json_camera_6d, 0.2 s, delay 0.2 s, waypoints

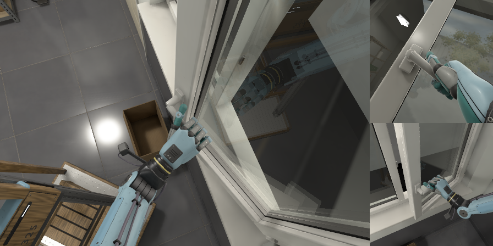R 33 -1 690, 55 -51 67, 45 -50 -74, 0, tips 64 97 77, 22 42 77, 5 38 67, -11 38 75, -29 50 81. Camera 2083, 5 -28 -96
{"arm": {"position": [0.033, -0.001, 0.690], "rotation": [-0.709, -0.704, 0.045, 0.446, -0.497, -0.745], "gripper": 0.000, "thumb": [0.064, 0.097, 0.077], "index": [0.022, 0.042, 0.077], "middle": [0.005, 0.038, 0.067], "ring": [-0.011, 0.038, 0.075], "little": [-0.029, 0.050, 0.081]}}

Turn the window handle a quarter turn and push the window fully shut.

{"arm": {"position": [0.036, -0.001, 0.669], "rotation": [-0.708, -0.696, 0.121, 0.422, -0.554, -0.718], "gripper": 0.000, "thumb": [0.065, 0.096, 0.079], "index": [0.021, 0.039, 0.070], "middle": [0.005, 0.039, 0.059], "ring": [-0.011, 0.036, 0.069], "little": [-0.029, 0.048, 0.078]}}
